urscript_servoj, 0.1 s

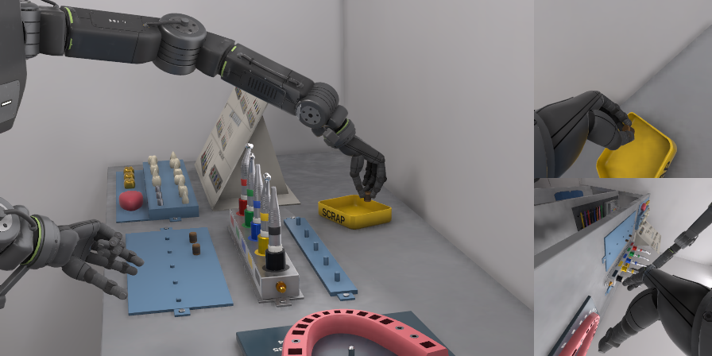R joints 35 88 -74 125 17 9 -27, 423 -241 119, 85 15 -50, -18 98 0, 81, tips 12 -10 103, 20 89 104, 5 90 105, -8 34 55, -18 32 50. L joints 82 40 -115 47 80 -33 44, 683 417 59, 0 0 -100, -94 -35 0, 7, tips 12 -28 104, 18 -47 106, 4 -47 105, -11 -41 103, -24 -43 92. Torso joints 809. Base. Camera 807 -1239 514, -19 95 -25, 98 19 -3
servoj([0.6050, 1.5298, -1.2889, 2.1824, 0.2930, 0.1533, -0.4755]) # right
rq_move(0) # right
set_thumb([0.012, -0.010, 0.103]) # right
set_index([0.020, 0.089, 0.104]) # right
set_middle([0.005, 0.090, 0.105]) # right
set_ring([-0.008, 0.034, 0.055]) # right
set_little([-0.018, 0.032, 0.050]) # right
servoj([1.4321, 0.6943, -2.0128, 0.8124, 1.3973, -0.5689, 0.7610]) # left
rq_move(233) # left
set_thumb([0.012, -0.028, 0.104]) # left
set_index([0.018, -0.047, 0.106]) # left
set_middle([0.004, -0.047, 0.105]) # left
set_ring([-0.011, -0.041, 0.103]) # left
set_little([-0.024, -0.043, 0.092]) # left
set_torso([0.809])
set_base([0.000, 0.000, 0.0000])

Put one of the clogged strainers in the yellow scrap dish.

set_index([0.020, 0.090, 0.104]) # right
set_middle([0.005, 0.089, 0.105]) # right
set_little([-0.018, 0.033, 0.050]) # right
servoj([1.4313, 0.6938, -2.0150, 0.8160, 1.3916, -0.5675, 0.7694]) # left
rq_move(255) # left
set_thumb([0.014, -0.037, 0.102]) # left
set_index([0.017, -0.040, 0.103]) # left
set_middle([0.004, -0.045, 0.104]) # left
set_base([0.000, 0.000, -0.0004])
